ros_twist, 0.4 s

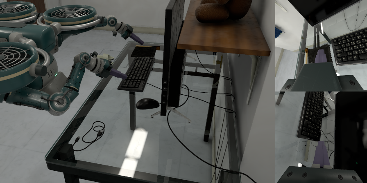R 390 200 97, 64 52 -56, 65 2 76, 0. L 377 635 100, 70 31 -64, 2 -91 -42, 0. Camera 720 -861 713, -20 82 -53, 97 24 -1

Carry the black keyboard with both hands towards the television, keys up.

right_twist: {linear: {x: 0.000, y: 0.000, z: -0.081}, angular: {x: 0.00, y: 0.00, z: 0.00}}
right_gripper: {position: 0.000}
left_twist: {linear: {x: 0.000, y: 0.000, z: -0.082}, angular: {x: 0.00, y: 0.00, z: 0.00}}
left_gripper: {position: 0.000}
